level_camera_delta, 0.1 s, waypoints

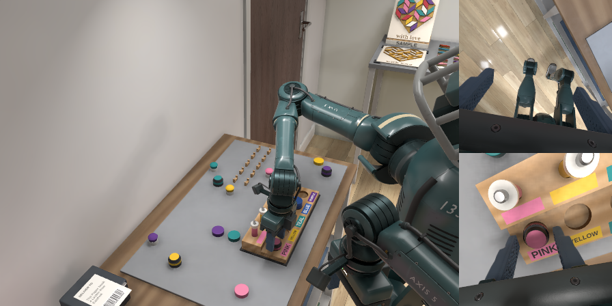R 105 861 836, -5 100 4, 59 0 81, 48. L 188 626 443, 0 100 0, -27 0 96, 110. Base. Camera 913, -1 56 83, 100 3 0

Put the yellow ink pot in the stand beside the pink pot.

R490459501499501500500 L501500500 B500500500
